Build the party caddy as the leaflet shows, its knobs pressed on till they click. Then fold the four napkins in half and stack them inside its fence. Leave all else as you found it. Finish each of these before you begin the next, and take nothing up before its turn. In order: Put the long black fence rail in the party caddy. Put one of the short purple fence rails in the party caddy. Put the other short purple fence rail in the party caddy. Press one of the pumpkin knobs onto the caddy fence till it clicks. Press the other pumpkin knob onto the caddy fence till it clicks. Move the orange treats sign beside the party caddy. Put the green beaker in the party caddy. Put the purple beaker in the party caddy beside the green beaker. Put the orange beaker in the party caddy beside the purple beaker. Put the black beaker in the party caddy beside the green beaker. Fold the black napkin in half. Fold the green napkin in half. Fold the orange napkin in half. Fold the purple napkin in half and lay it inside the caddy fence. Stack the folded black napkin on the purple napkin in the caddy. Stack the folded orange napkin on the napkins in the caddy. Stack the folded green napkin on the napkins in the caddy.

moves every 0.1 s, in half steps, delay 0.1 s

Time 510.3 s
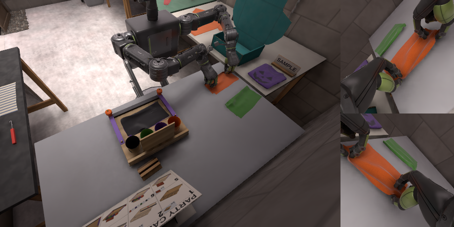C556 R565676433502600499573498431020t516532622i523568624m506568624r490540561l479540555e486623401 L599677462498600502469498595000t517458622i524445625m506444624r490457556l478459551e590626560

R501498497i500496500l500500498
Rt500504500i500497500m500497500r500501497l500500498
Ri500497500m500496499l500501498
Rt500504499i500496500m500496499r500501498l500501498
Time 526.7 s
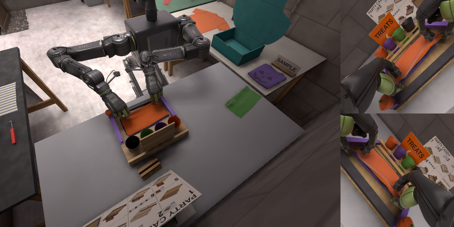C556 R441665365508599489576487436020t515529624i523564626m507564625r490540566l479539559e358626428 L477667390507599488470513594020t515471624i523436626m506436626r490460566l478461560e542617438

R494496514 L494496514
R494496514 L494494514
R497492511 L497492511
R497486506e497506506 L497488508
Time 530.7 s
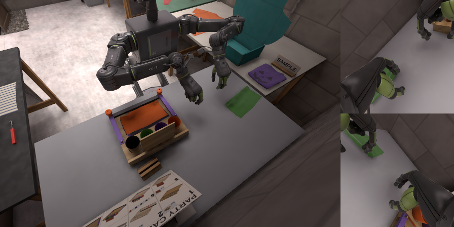C556 R533653383501600498580498439044t515517624i524576626m507576625r490540566l479539559e436616379 L568654410502600497464503593044t515483624i523424626m506424626r490460566l478461560e601617497

R595506518502498499500 L592506522503494501500
R595508518 L591506523504496503500
R595506518500498500500e594498533 L589506524501496502500
R595506518501498502500e591494541 L591506523501494502500
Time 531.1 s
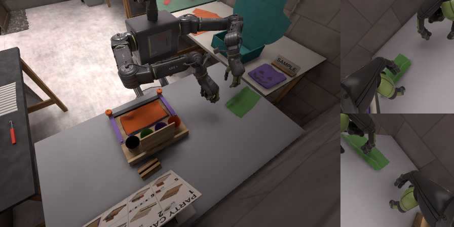C556 R551654386500600500580500440044t515517624i524576626m507576625r490540566l479539559e457617383 L586656415500600499461501592044t515483624i523424626m506424626r490460566l478461560e603620509

R593504519 L590506521503494501500
R588508517502498499500 L585508521503496501500e500504527
R583508516 L578508520503496501500e499498521
R567510512500498500500 L562510515500496500500
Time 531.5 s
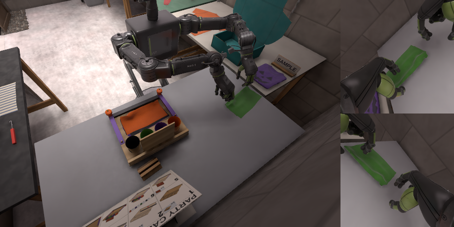C556 R574657391499600502581502442044t515517624i524576626m507576625r490540566l479539559e476616394 L608658420499600501457499590044t515483624i523424626m506424626r490460566l478461560e604622517

R550514510 L548514511
R539514507 L539514509
R532520506 L531518507
R530520505 L527518504
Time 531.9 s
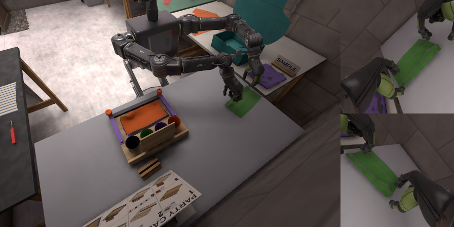C556 R585660393498600502582503442044t515517624i524576626m507576625r490540566l479539559e489619404 L618662422498600501456499590044t515483624i523424626m506424626r490460566l478461560e604623520

R525516505 L525516505
R518510504 L519512506
R511506503 L511506503
hold
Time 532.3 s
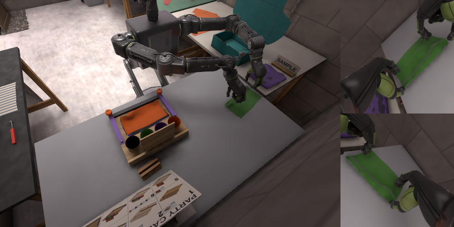C556 R591664394498600502582502442044t515517624i524576626m507576625r490540566l479539559e495621411 L624666423499600501456499590044t515483624i523424626m506424626r490460566l478461560e604624520

hold
hold
hold
hold
R493498499 L494496501
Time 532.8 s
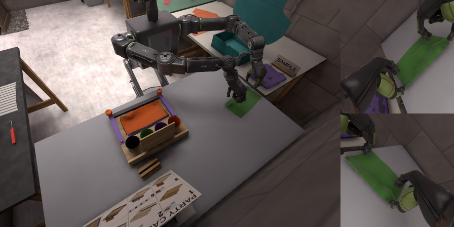C556 R592664394499600502582502442044t515517624i524576626m507576625r490540566l479539559e495622412 L625666423499600501456499590044t515483624i523424626m506424626r490460566l478461560e604625520

hold
hold
hold
R497500504 L498500501
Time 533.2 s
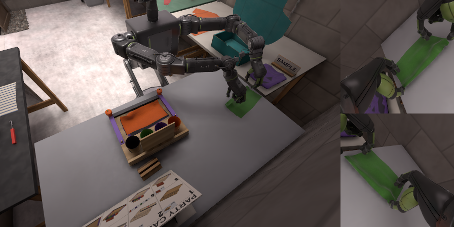C556 R591664394499600502582502442044t515517624i524576626m507576625r490540566l479539559e495622411 L624666423499600501456499590044t515483624i523424626m506424626r490460566l478461560e604625520

R496504502 L498506501
R494512501 L497512499
R494516501 L496518500
R495520503 L495520498
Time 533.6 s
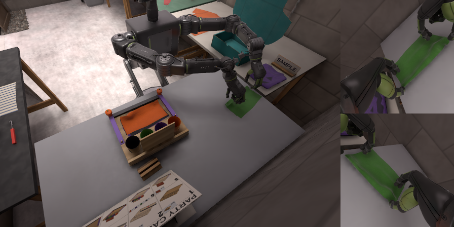C556 R591667394499600502582502442044t515517624i524576626m507576625r490540566l479539559e494623410 L624668423499600501456499590044t515483624i523424626m506424626r490460566l478461560e604625520

R493522504 L497520499
R495520503 L497520499
R496516500 L498518501
R496514502 L498514501
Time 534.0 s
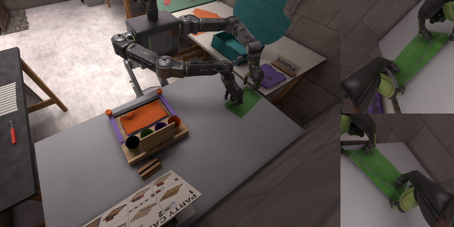C556 R591671394499600502582502442044t515517624i524576626m507576625r490540566l479539559e494625409 L624673423499600501456499590044t515483624i523424626m506424626r490460566l478461560e604627520

R496512502 L498512501
R496508502 L498508501
R496504502 L497504499
R497500499
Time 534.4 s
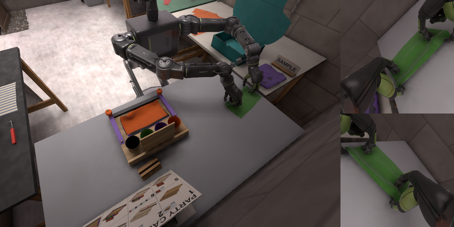C556 R590674394498600502582502442044t515517624i524576626m507576625r490540566l479539559e494627409 L624676423499600501456499590044t515483624i523424626m506424626r490460566l478461560e604628520

hold
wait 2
R496498502 L496498502
hold
L498500501
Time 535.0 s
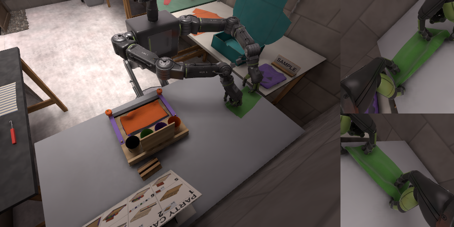C556 R590674394499600502582502442044t515517624i524576626m507576625r490540566l479539559e494627409 L624676423499600501456499590044t515483624i523424626m506424626r490460566l478461560e604628520

R496500502 L498502501
L498502501
L498502501
R497498499 Lm501499500
hold
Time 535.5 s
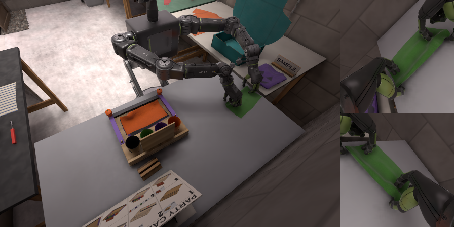C556 R590675394499600501582502442044t515517624i524576626m507576625r490540566l479539559e494628409 L624677423499600500456499590043t515483624i523424626m506424625r490460566l478461560e604628520

hold
L496500502
Lm500498500
R498500501
Li501500499
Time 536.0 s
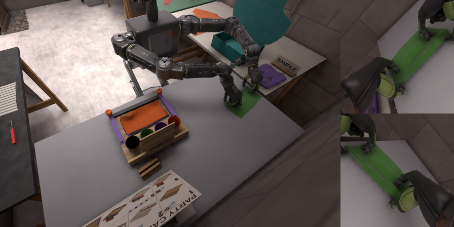C556 R590675394499600502582502442044t515517624i524576626m507576625r490540566l479539559e494628409 L624677423499600500456499590044t515483624i523423626m507424625r490460566l478461560e604628521

R496498502
Lm500499501
hold
Li499500501
hold
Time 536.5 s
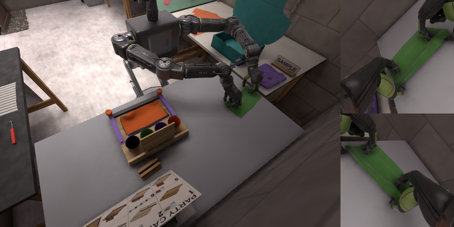C556 R590675394499600501582502442044t515517624i523576626m507576625r490540566l479539559e494628409 L624677423499600500456499590044t515483624i524423625m506424625r490460566l478461560e604628521

R498498501499500498500
R498500501498500496500
R496502500
hold
hold
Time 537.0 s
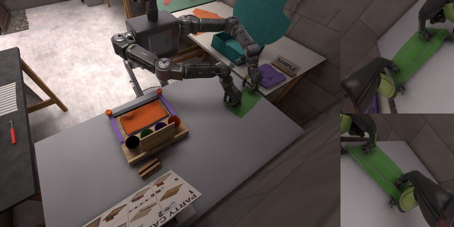C556 R590675394500600501582500442044t515517624i523576626m507576625r490540566l479539559e493628408 L624677423499600500456499590044t515483624i523424626m506424625r490460566l478461560e604628521

hold
Ri500500499
Li501500499
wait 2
R498498501m499500500
Li499500501m499499501
Ri500500501
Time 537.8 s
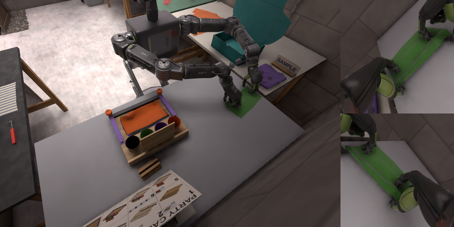C556 R590675394500600501582500442044t515517624i524576625m506576625r490540566l479539559e493628408 L624677423499600500456499590044t515483624i524424625m506423625r490460566l478461560e604628521

hold
L498500501m500499501
hold
Rt500501500i500499500 Lt500499500i500501500m501500500
R496500502499500498500t500506500i500497500m500498500r500500499 Lt500495499i500503499m500503499l500500499
Rt500504500m501496500 Lt500496500i500504500m500504500l501500500
Rt500504500m501498500 L496500502i500502500m500502500
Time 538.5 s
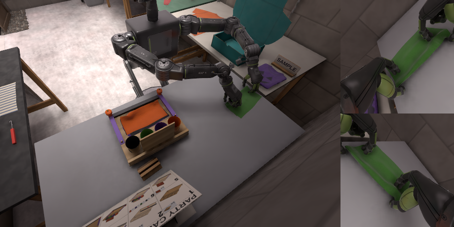C556 R590675394501600500582499442040t515520624i524575626m506575625r490540566l479539559e493628408 L624677423499600500456499590040t515480624i523425625m506425625r490460566l478461559e604628521

R496498500t500508498i500493499m500496499r500501498l500500498 Li500502500m500502500
Rt501514497i499491498m500494498r500500497 L497500504t500496500i500502500m500502500
Rt500498500i500499499m500499500r500500501l500500501 Lt500501500i501500500m500500501
R496498502t500495501i500501500m500502501 Lt500496500i500503500m500502500r500500499l500500499
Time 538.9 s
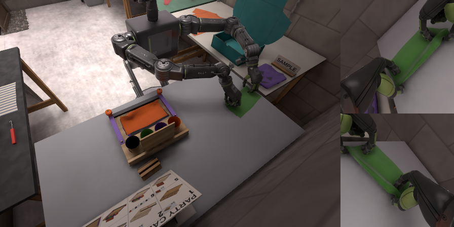C556 R590676394501600500582500442023t516530623i523568624m506570624r490540564l479539558e492628407 L624677423499600500456499590035t515477624i523427625m506427625r490459566l479461560e604628521

Rt500498501i500500501m500500501r500500501l500500501 L497500504t501491498i500506499m500505499r500500497l500500498
Rt500508499i500495500m500496500r500500497l500501498 Lt501486497i499508498m500507498l500500497
Rt501514497i500493499m500494499l501500497 Lt501488497i499507498m500507498r500500497
R496498502t500498500i500501500m500501500r500500501l500500501 L496498502i499505499m500505499r500500497l501500497
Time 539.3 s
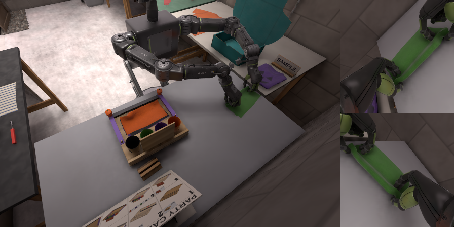C556 R590675394501600500581500442023t515530623i523567625m506569625r490540564l478539558e492628407 L624677423499600501456499590019t516467622i523434624m506432624r490460563l479461557e604628521

Rt499493502i500502501m500501501r500500502l500500502 Lt500496500i500503500m500504500
Rm500501501l500500502 L496496502i500502500r500500497l501499498
Rr500500501 Lt500500501l500500498
Rt500503500i500499500 Lt500499500i500503500m500502500r500499497l500500498
